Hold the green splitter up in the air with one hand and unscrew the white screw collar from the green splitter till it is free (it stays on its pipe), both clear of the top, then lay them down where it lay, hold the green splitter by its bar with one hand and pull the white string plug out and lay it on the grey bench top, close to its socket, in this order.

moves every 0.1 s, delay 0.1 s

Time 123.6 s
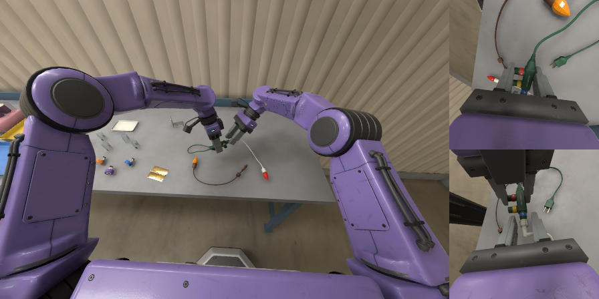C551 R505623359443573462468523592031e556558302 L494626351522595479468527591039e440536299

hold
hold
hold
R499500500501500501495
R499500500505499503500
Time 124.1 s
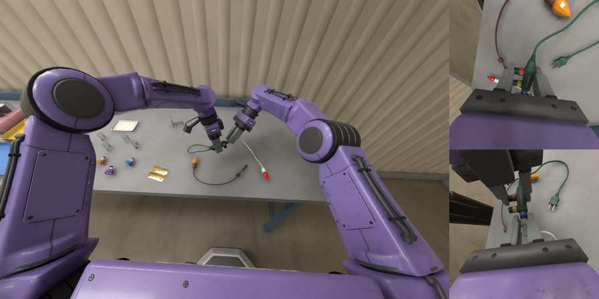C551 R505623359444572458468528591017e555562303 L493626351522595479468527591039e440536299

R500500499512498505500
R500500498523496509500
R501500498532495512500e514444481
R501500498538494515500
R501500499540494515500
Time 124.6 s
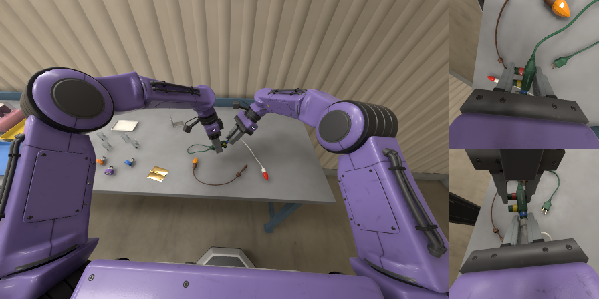C551 R505623359436574481462491592017e560544297 L493626351522595479469528591039e440537299

R501500499540494516500
R500501500540494515500
R500501500540493515500
R500501500540493515500
R499500500540493516500
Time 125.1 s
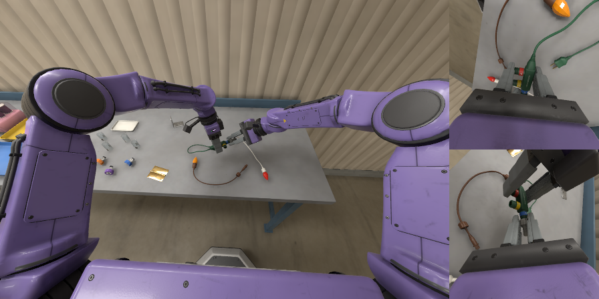C551 R505623359421560512463438570017e575537293 L493626351522595479469527591039e440537299

R499500499540493516500e564550497
R499500500541493516500
R499500500541493516500
R499500500541494516500
R500500500541494516500
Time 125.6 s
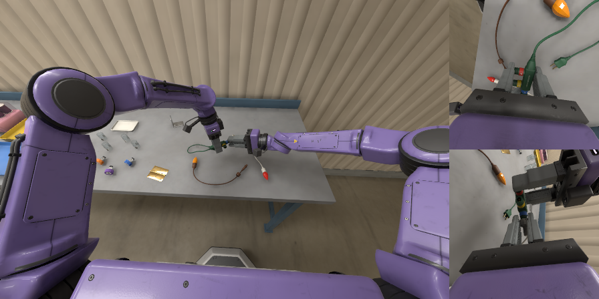C551 R505623359408522531481403512017e604564291 L493626351521595479469527591039e440536299

R500500500536495514500
R500500500529496511514
R499500500518498507500
R499500500
hold
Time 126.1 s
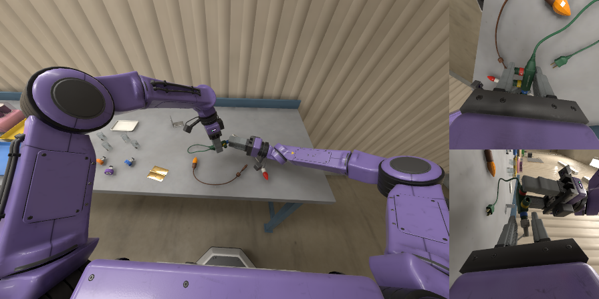C551 R505623359405496529496404473031e606581290 L494626351522595479469527591039e440536299

R501500500500500500500
R500500500491501496500
R500500500480503492500
R498499500464504486500e495446502
R498500498451506481500
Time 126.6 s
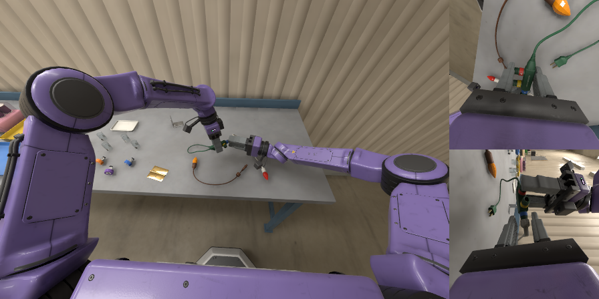C551 R505623359405509531489401492031e606573290 L493626351522595479469527591039e440536299

R498500499444508478500e450403509
R501501500444509477500
R502500502445509476500
R503500502446509476500
R501499501445508477500
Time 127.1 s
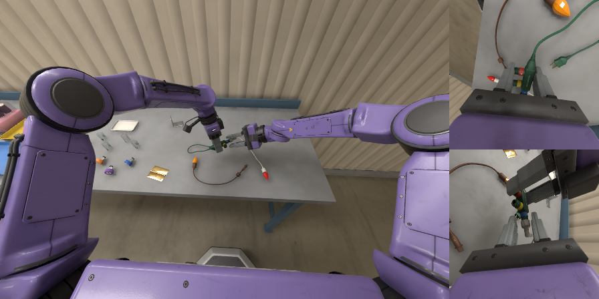C551 R505623359419558513464435567031e579539293 L494626351522595479469527591039e440536299

R501500500445508477500
R499500499444508477500
R499501498448507478500
R499502498455506482500
R500502498469504487500
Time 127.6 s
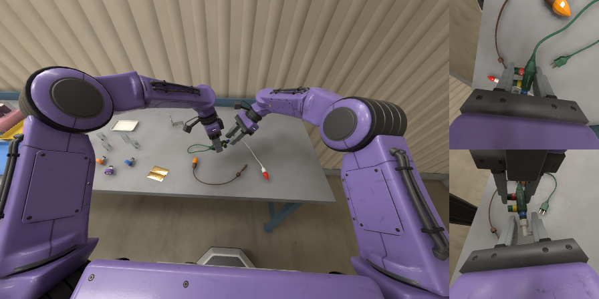C551 R505622359440574468465513593031e557552300 L494626351522595480468527591039e440536299

R501502498
hold
hold
hold
R500500500500500500481
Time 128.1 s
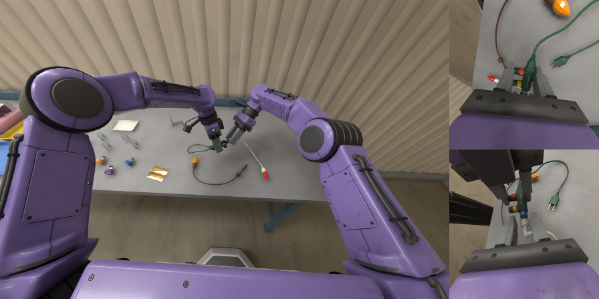C551 R505623359444572459468528591031e555561303 L494626351522595480468527591039e440536299

R500500501
R500500501500499500500
R500500500506498503500
R500500500514497506500
R500500499525497510494
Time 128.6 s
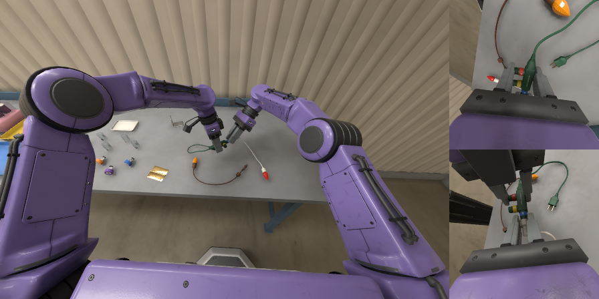C551 R505623359443573462466521592017e556558302 L493626351522595479468527591039e440536299

R501499499533495513500e514443481
R501499499538495515500
R501500499540494515500
R501501500540494515500
R501501500540493515500
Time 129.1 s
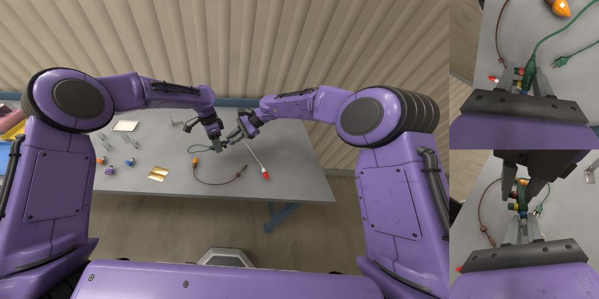C551 R505623359430572493461471587017e562540296 L493626351522595479469527591039e440537300

R501500500540493516500
R501500500540493516500
R500500500540494516500
R500500500539494516500
R500500500540494516500e556559496
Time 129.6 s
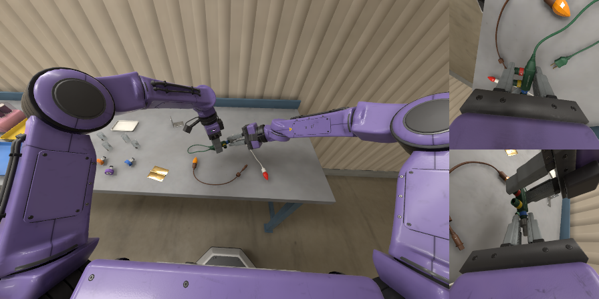C551 R505623359415548522468420550017e586542293 L493626351522595479469527591039e440537299

R500500500540493516500
R500500500541493516500
R500500501539494515500
R500500501534496513500
R500500500526497511500
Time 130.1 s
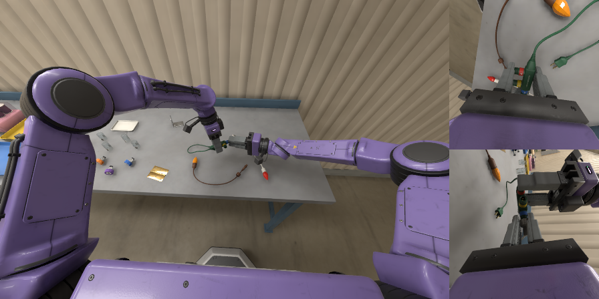C551 R505623359405507531489401489017e605572291 L493626351522595479469527591039e440536299

R501500500516498507500
hold
R501500500503499501500
R501500500
R502500500
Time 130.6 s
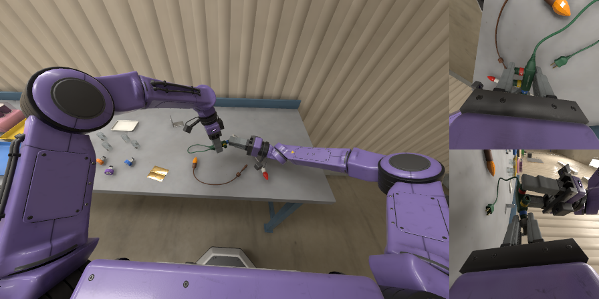C551 R506623359404497529495403475017e605578291 L494626351522595479469527591039e440536299

R502500500
hold
hold
hold
R500500500500500500523
hold
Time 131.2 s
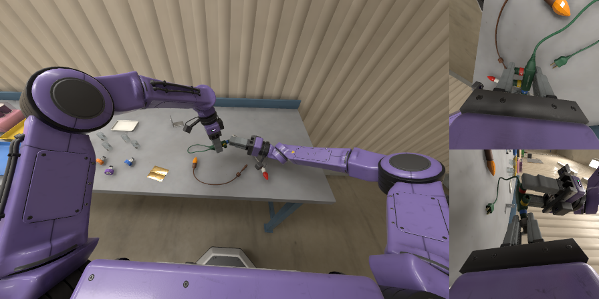C551 R506623359404497529495403475022e605578291 L494626351522595479469527591039e440536299

hold
hold
R502499499
R512500496
R524500492499500499500 L500501499501500501500
R530502490498499492500 L498506495503504503500
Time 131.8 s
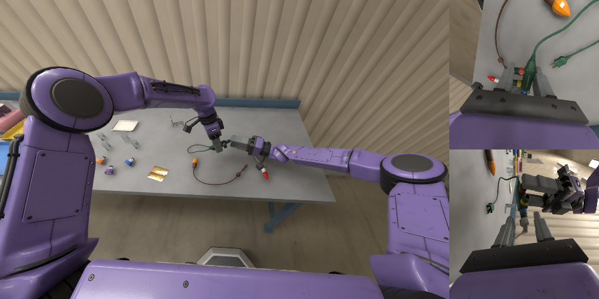C551 R510623358404497529495403475040e607577289 L494626351522595480468527591039e440536299

R528502490496498485500 L495511490507508506500
R518503492494497478500 L493516486509511509500
R509504495492497473500 L491518484511512510500
R503504496492497471500 L491521484510513510500
R502504498492497470500 L491523485510512510500
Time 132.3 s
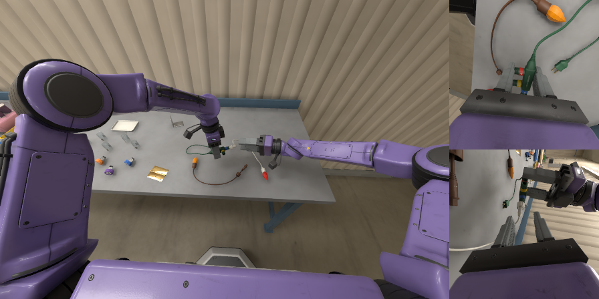C551 R517624355407528525467407482040e608560286 L491633346509599489480512597039e444531296

R503504498492498470500 L493527487509511509500
R504504497492498470500 L495529490508509507500e516501498
R503507497492498470500 L496529493506506505500
R502509497492497470500 L497526495504504503500
R500513498492497469500 L498521497
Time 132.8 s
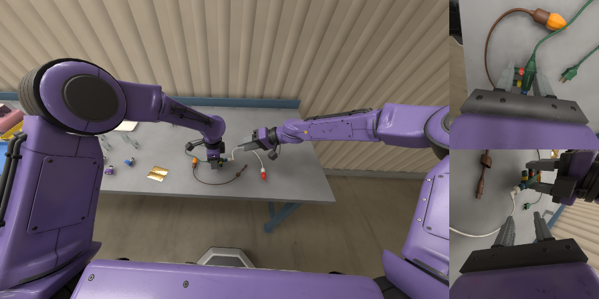C551 R518627354427567516431428490040e588536288 L488644341497600499491500600039e451532295

R499514497492497469500 L499516498501502501500
R499515497492497470500 L500509499
R499514496492497471500e421490498 L500504500
R500513497493498473500e428499497
R499512496494498475500e441505497 L500500500500500500519
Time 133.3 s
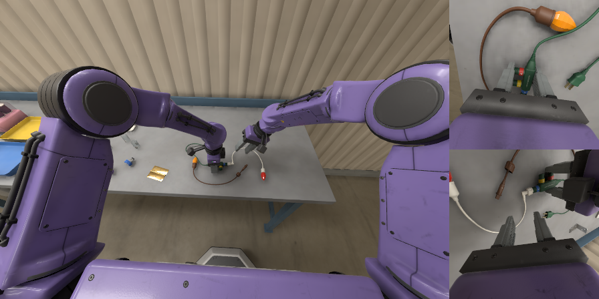C551 R519633353462592505408462493040e556529287 L488649341497600500493499600039e453534296

R499510497495498479500e461509499
R500507498495498483500e475509501
R501504499497499489500e487507502
hold
hold
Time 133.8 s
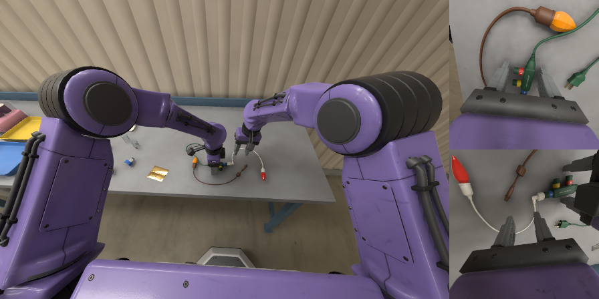C551 R519636352484599499402484493040e546531287 L489649341497600500493499600058e453534296

hold
hold
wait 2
R500501500 L492500499500499498500
R499501500500500500490e504501502 L484500499500498497500
R495503499e504502503 L481500503500498497500
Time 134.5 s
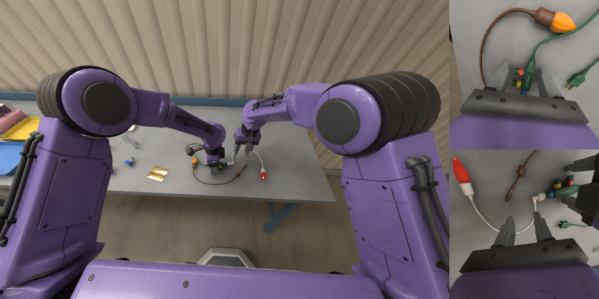C551 R518636352484599499401484493040e545532288 L486649341498600500492500600058e450533296

R489504499e503503504 L484500506500499498482
R485506499e501505505 L492500506
R485507499e502506505 L496500504500500499460
R485507499e502507505 L499500501500500500460
R487506499e501506504 L500500500
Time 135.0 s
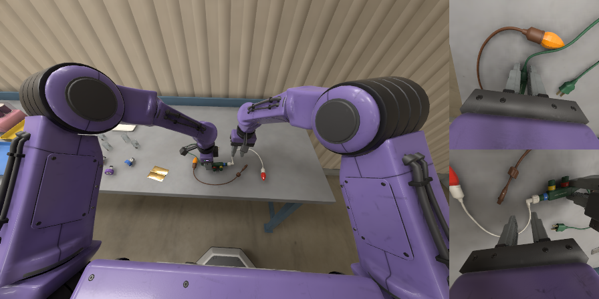C551 R513638352485599498401485493030e546534289 L482649343500600500491500600019e446533297

R490504499
hold
hold
hold
R499506500500500500489
R498513500e503508506
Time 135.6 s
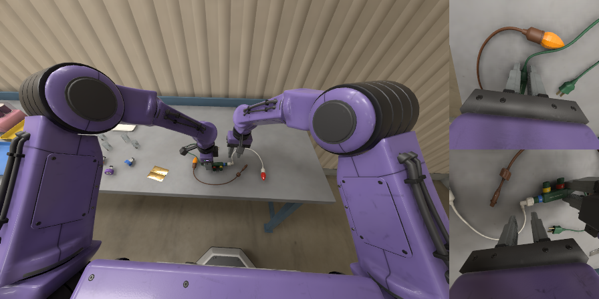C551 R511639351485599499401484493030e546535290 L482649343500600500491500600019e447533297

R497519500500499500500e505512509
R497519500
R497517500
R497513500500499501500
R498509499
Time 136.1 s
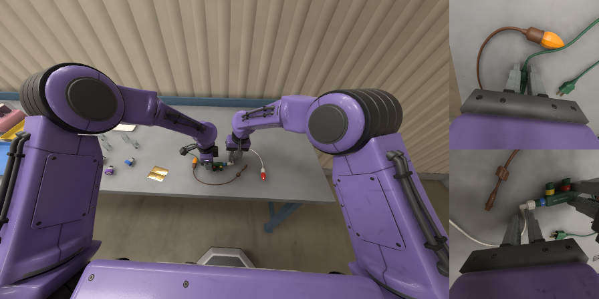C551 R509647351484599498402484492019e547540294 L482649343500600500491500600019e447533297

hold
R500501500
hold
R500499500500500500481
hold
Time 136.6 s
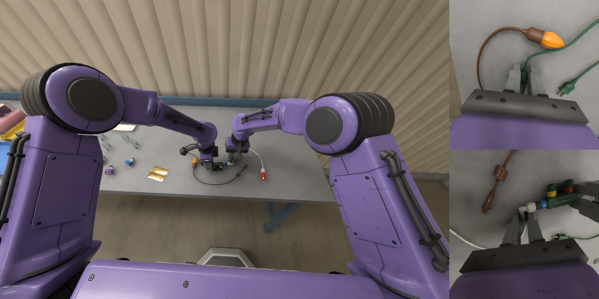C551 R509648351484599498402484491015e547541294 L482649343500600500491500600019e447533297

hold
hold
hold
R500500500
hold
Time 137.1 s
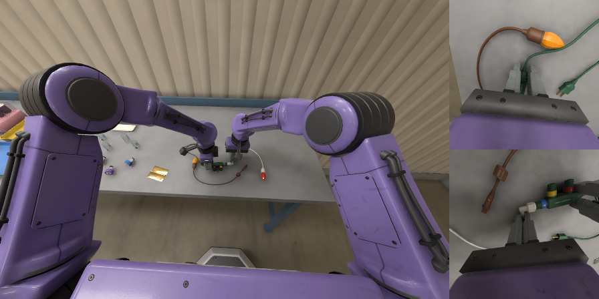C551 R509648351484599498402484491006e547541294 L482649343500600500491500600019e447533297

hold
R501500500
R503500500
R505500500
R507500500
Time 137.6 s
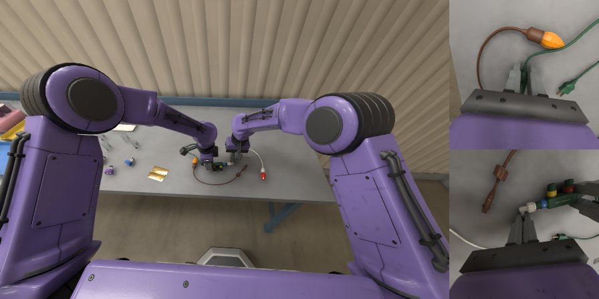C551 R510648351483599498402483491006e548541294 L483649343500600500491500600019e447533297

R508500500
R509500501
R510500501
R511500502
R512500502
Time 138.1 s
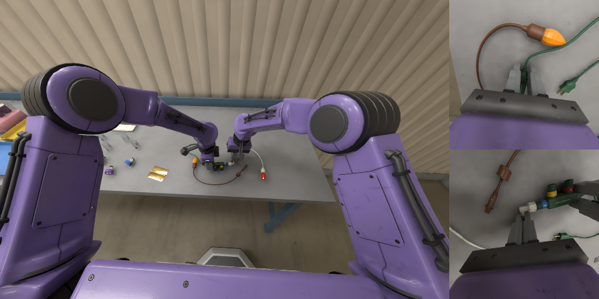C551 R511648351482598498402482492006e549541294 L484649343501600501491500600019e447533297

R512500502
R512500502
R506500500
R505499500
hold
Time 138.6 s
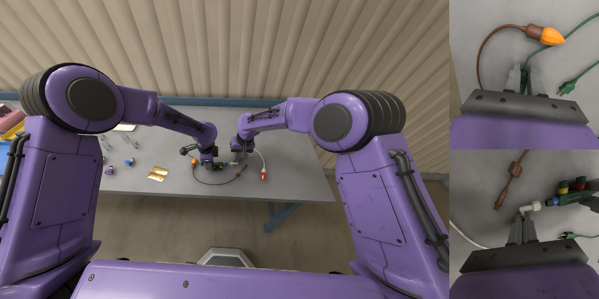C551 R515648352484599498402484491006e551540294 L482649343500600500491500600019e447533297

hold
R500500500
hold
hold
R503500502
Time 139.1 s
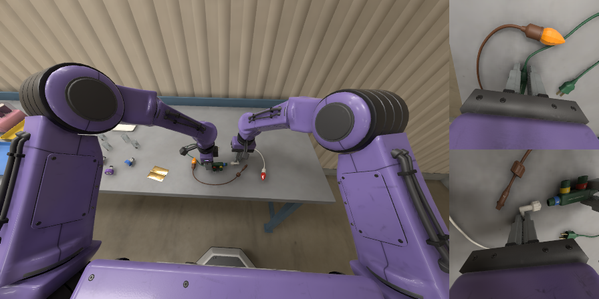C551 R515648352484599498402484491006e551540294 L482649343500600500491500600019e447533297

R506500504
R508501506
R507501505
R504501504
hold
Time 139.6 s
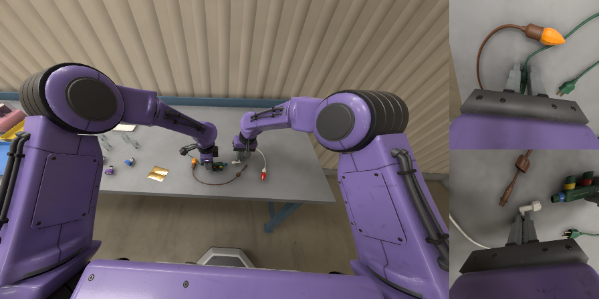C551 R518648354484599498402483491006e552541295 L482649343500600500491500600019e447533297

hold
hold
R500500500501500499512 L500500500500500500517
hold
hold
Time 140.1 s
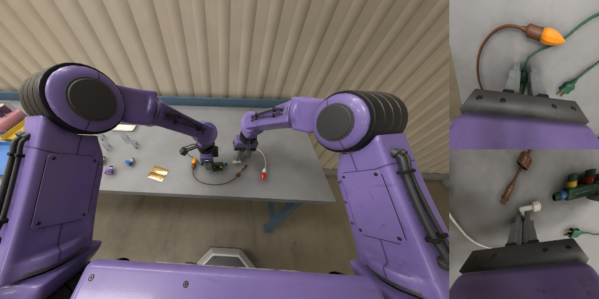C551 R518648354484599499402484491018e552541295 L482649343500600500491500600036e447533297

R500500499500500500500
R501499499 L500498500
R502491500 L500490500
R504480500 L500479500
R505465501 L499465500
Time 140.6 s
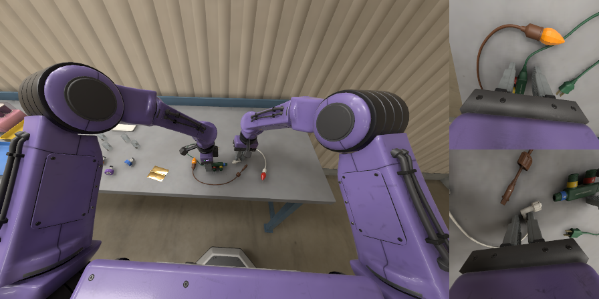C551 R518647354484599499402484491018e552539294 L482648343500600500491500600036e446532295

R507456500 L497456499
R507454500 L496454500
R507458500 L494457500
R505465501 L495465501499500500500
R504472501 L495472501
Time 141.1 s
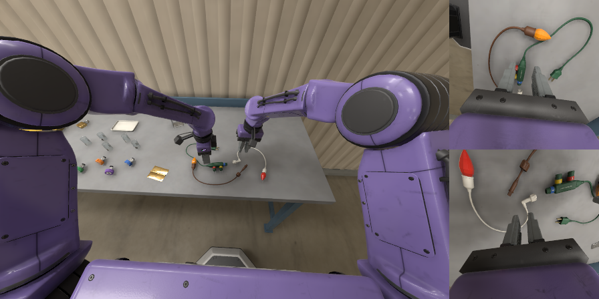C551 R521630354484599499402484491018e556530288 L481630343500600501491499600036e441523289

R503483500 L497483500
R502492500
hold
hold
hold
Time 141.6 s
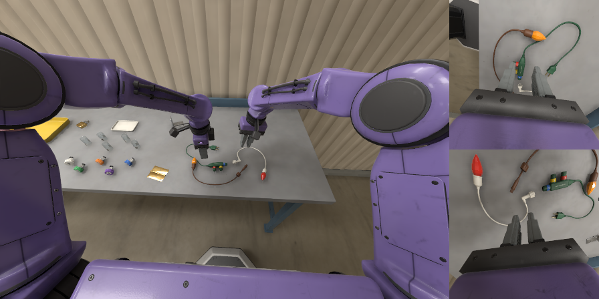C551 R522624354484599499402484491018e557528287 L480624343500600500491500600036e439521287

hold
hold
hold
hold
hold
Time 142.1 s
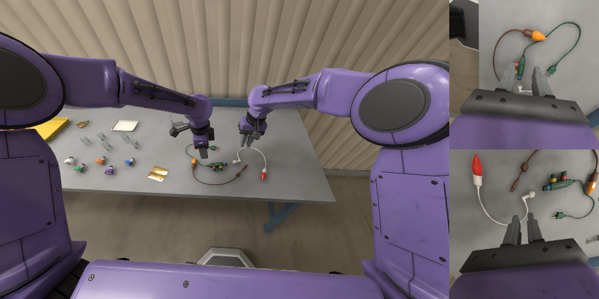C551 R522624354484599499402484491018e557528287 L480624343500600500491500600036e439521287

hold
hold
hold
hold
hold
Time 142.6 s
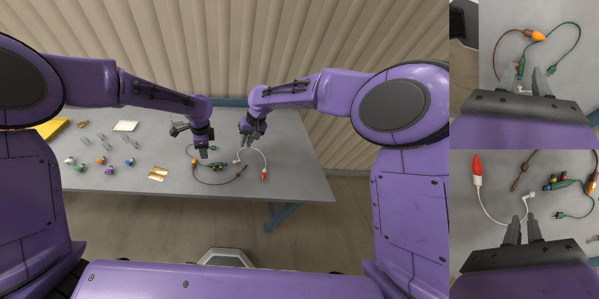C551 R522624354484599499402484491018e557528287 L480624343500600500491500600036e439521287

done
